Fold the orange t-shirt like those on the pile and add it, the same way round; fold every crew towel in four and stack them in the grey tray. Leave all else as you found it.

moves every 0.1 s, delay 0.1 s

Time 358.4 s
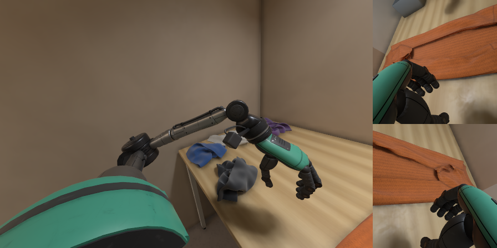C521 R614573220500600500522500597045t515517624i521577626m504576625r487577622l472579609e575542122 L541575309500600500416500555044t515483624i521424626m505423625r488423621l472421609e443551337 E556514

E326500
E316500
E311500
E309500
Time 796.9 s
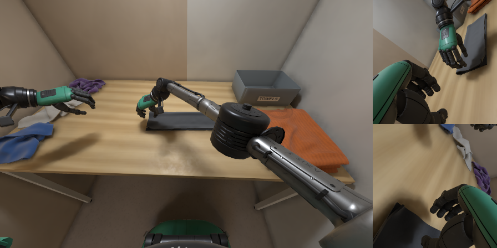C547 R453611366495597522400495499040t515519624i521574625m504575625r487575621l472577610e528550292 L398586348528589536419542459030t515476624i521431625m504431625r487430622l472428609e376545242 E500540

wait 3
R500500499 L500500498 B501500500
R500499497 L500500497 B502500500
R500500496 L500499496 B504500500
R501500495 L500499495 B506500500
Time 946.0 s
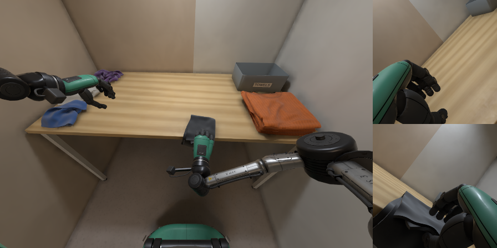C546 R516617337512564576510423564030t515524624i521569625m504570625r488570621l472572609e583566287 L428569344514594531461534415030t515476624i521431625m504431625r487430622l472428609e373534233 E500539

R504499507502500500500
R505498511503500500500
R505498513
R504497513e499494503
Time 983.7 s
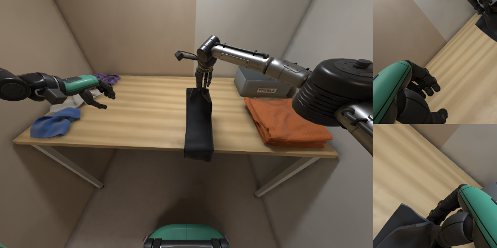C546 R517581391500600498506502600000t515538624i521552626m506552625r488547622l472549609e568531299 L428569344514594531461534415030t515476624i521431625m504431625r487430622l472428609e373534233 E500539

R500505509
R501503508501500500500
R500502505
R500500503501500500500
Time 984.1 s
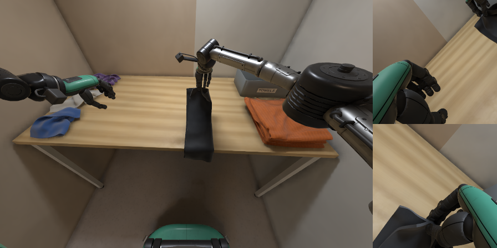C546 R516583395500600499505501600000t515538624i521552626m506552625r488547622l472549609e564533299 L428570344514594531461534415030t515476624i521431625m504431625r487430622l472428609e373534233 E500539

R500500501
hold
hold
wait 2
R500498499
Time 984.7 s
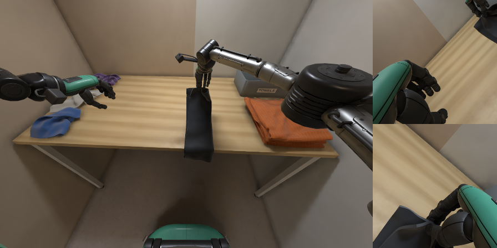C546 R516584395500600500505500600000t515538624i521552626m506552625r488547622l472549609e563533299 L428569344514594531461534415030t515476624i521431625m504431625r487430622l472428609e373534233 E500539

R500497498
R500495496
R500493493499500500500
R500490491498500500500e506490499
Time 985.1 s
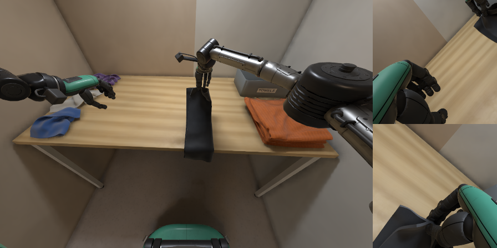C546 R516583394500600500505500600000t515538624i521552626m506552625r488547622l472549609e564533299 L428570344514594531461534415030t515476624i521431625m504431625r487430622l472428609e373534233 E500539

R499488488e510491498
R499486485498500500500e511490498
R499484483497500500500
R499482482
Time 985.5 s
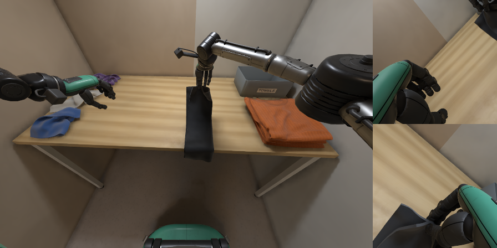C546 R516578390500600498505502600000t515538624i521552626m506552625r488547622l472549609e568529299 L428570344514594531461534415030t515476624i521431625m504431625r487430622l472428609e373534233 E500539

R499481481498500500500
R499481480498500500500
R498480480498500501500
R499481480498500500500
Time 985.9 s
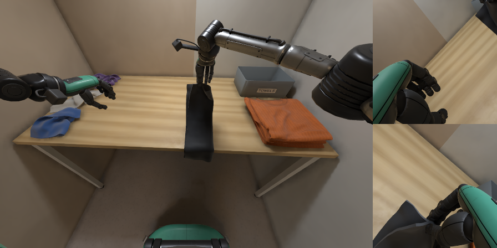C546 R516570381500600495506505600000t515538624i521552626m506552625r488547622l472549609e574525297 L428570344514594531461534415030t515476624i521431625m504431625r487430622l472428609e373535233 E500539

R499481480
R499480480
R499480480
R499481479e510488494
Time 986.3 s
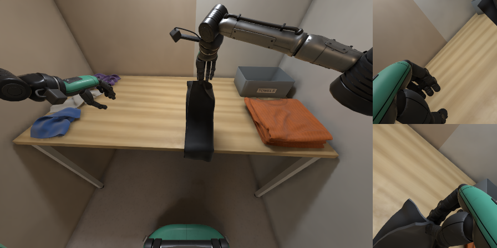C546 R515562373500600494506506600000t515538624i521552626m506552625r488547622l472549609e578522295 L428570344514594531461534415030t515476624i521431625m504431625r487430622l472428609e373535233 E500539

R499481479
R499481480
R499481480
R499481480500499500500
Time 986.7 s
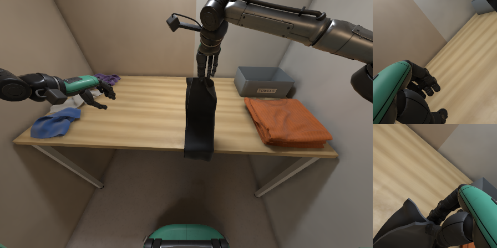C546 R515555364500600494506506600000t515538624i521552626m506552625r488547622l472549609e582517293 L428570344514594531461534415030t515476624i521431625m504431625r487430622l472428609e373535233 E500539

R499481479501499500500
R499481479501500500500
R499481478501500500500
R499483479502500500500
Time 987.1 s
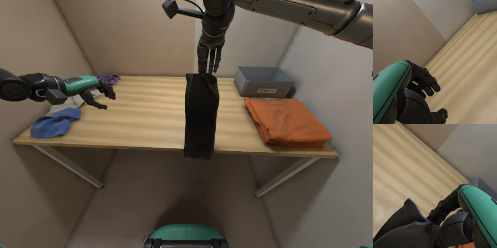C546 R515548357500600496505504600000t515538624i521552626m506552625r488547622l472549609e586514291 L428570344514594531461534415030t515476624i521431625m504431625r487430622l472428609e373535233 E500539

R499485481502500500500e507490493
R499486483
R499488485501500500500
R499491488
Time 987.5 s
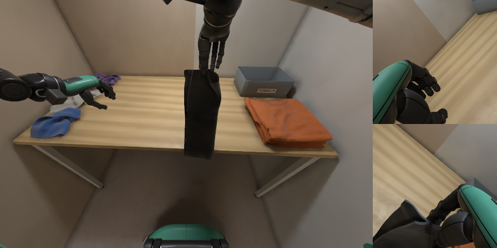C546 R514541348500600499505501600000t515538624i521552626m506552625r488547622l472549609e589511288 L428570344514594531461534415030t515476624i521431625m504431625r487430622l472428609e373535233 E500539

R499493491
R500495494500500500500
R500496496
R500498498
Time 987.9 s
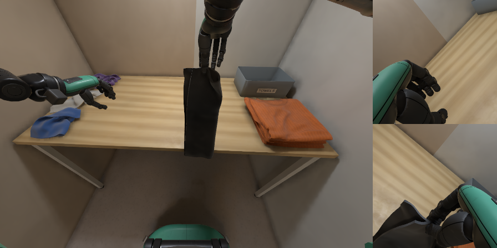C546 R514539345500600500505500600000t515538624i521552626m506552625r488547622l472549609e590510287 L428570344514594531461534415030t515476624i521431625m504431625r487430622l472428609e373535233 E500539

hold
hold
hold
hold
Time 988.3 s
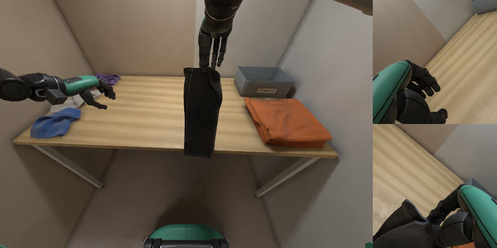C546 R514538345500600500505500600000t515538624i521552626m506552625r488547622l472549609e590509287 L428570344514594531461534415030t515476624i521431625m504431625r487430622l472428609e373535233 E500539

hold
hold
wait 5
R500497502
R500495505
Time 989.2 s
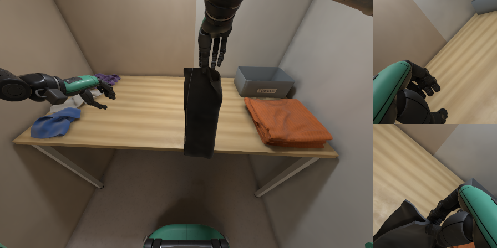C546 R514538345500600500505500600000t515538624i521552626m506552625r488547622l472549609e590509287 L428570344514594531461534415030t515476624i521431625m504431625r487430622l472428609e373535233 E500539

R500494506
R500495506
R500497504
hold
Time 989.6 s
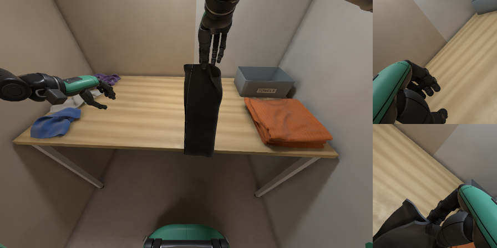C546 R514536347500600499505501600000t515538624i521552626m506552625r488547622l472549609e589509288 L428570344514594531461534415030t515476624i521431625m504431625r487430622l472428609e373535233 E500539

R501501501
R501503501
R501506503
R500508505
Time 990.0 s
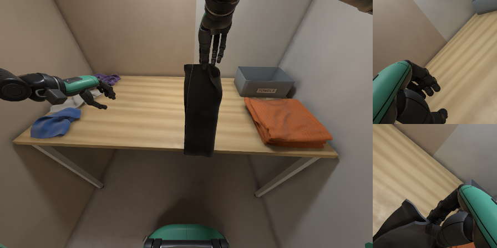C546 R514537348500600500505500600000t515538624i521552626m506552625r488547622l472549609e588509288 L428570344514594531461534415030t515476624i521431625m504431625r487430622l472428609e373535233 E500539

R500512508499500500500
R500514510
R501516512499500500500
R501516514499500500500
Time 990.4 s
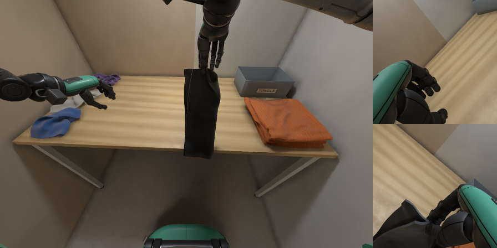C546 R514542351500600498505502600000t515538624i521552626m506552625r488547622l472549609e588511289 L428570344514594531461534415030t515476624i521431625m504431625r487430622l472428609e373535233 E500539

R501517514
R501516514499500500500e496504503
R501515514499500500500
R501514515498500500500
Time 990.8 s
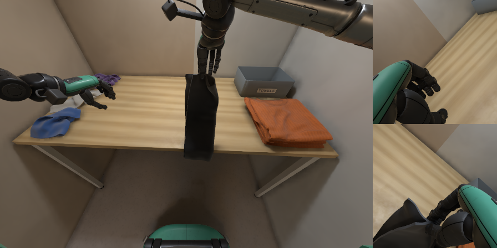C546 R514549357500600497505503600000t515538624i521552626m506552625r488547622l472549609e586514290 L428570344514594531461534415030t515476624i521431625m504431625r487430622l472428609e373535233 E500539

R501515515
R501515515499500501500
R501515515499500501500
R501515516
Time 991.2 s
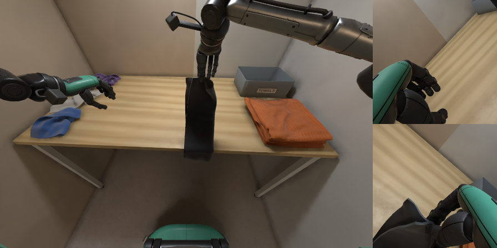C546 R515556363500600494505506600000t515538624i521552626m506552625r488547622l472549609e584517292 L428570344514594531461534415030t515476624i521431625m504431625r487430622l472428609e373535233 E500539

R501513516499500500500
R501513514
R501510512499500500500
R500508510499500500500
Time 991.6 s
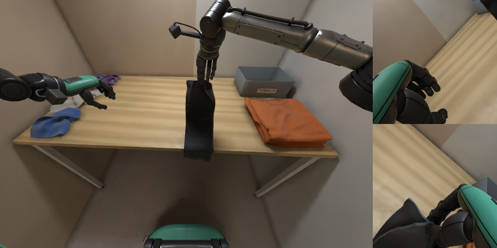C546 R515561370500600492505508600000t515538624i521552626m506552625r488547622l472549609e581520294 L428570344514594531461534415030t515476624i521431625m504431625r487430622l472428609e373535233 E500539

R500505507
R500503504
hold
hold
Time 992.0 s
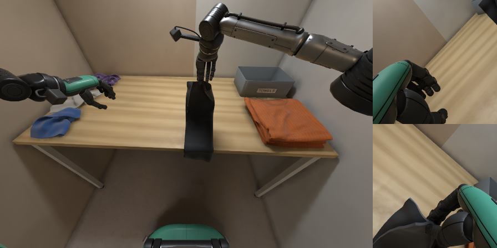C546 R515563372500600491505509599000t515538624i521552626m506552625r488547622l472549609e579522295 L428570344514594531461534415030t515476624i521431625m504431625r487430622l472428609e373535233 E500539

hold
hold
hold
R501500501
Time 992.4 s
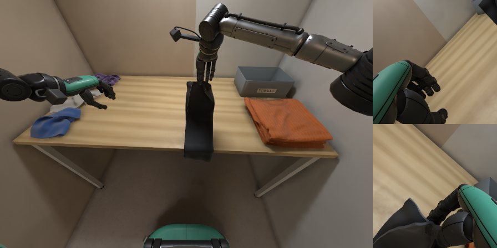C546 R515563372500600492505508600000t515538624i521552626m506552625r488547622l472549609e578522295 L428570344514594531461534415030t515476624i521431625m504431625r487430622l472428609e373535233 E500539

R501502502
R500505504501500500500
R500507505502500500500
R501509508502500500500
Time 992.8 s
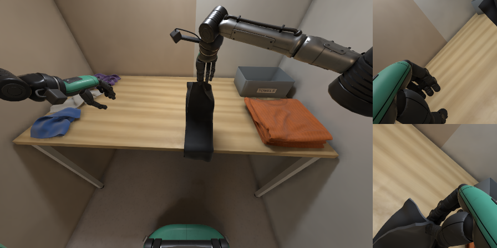C546 R515565374500600493505507600000t515538624i521552626m506552625r488547622l472549609e578522296 L428570344514594531461534415030t515476624i521431625m504431625r487430622l472428609e373535233 E500539

R501512510503500500500
R500515511504499500500e499505501
R500517512504499500500e498505501
R501518513504500500500
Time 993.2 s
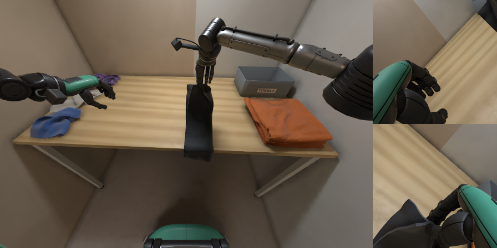C546 R515570378500600497504503600000t515538624i521552626m506552625r488547622l472549609e578524296 L428570344514594531461534415030t515476624i521431625m504431625r487430622l472428609e373534233 E500539

R501518514505500500500
R501520513506499500500
R501519513506499500500
R501520512507500499500
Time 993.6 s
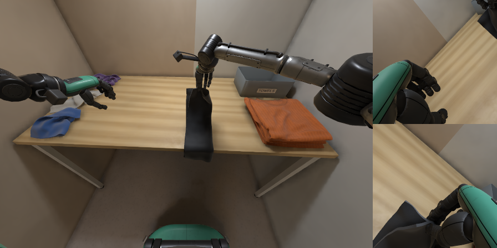C546 R516578384500600504503496600000t515538624i521552626m506552625r488547622l472549609e576528297 L428570344514594531461534415030t515476624i521431625m504431625r487430622l472428609e373535233 E500539

R501520512508500499500
R501521512508500500500
R501520512508500500500
R501520512508500500500
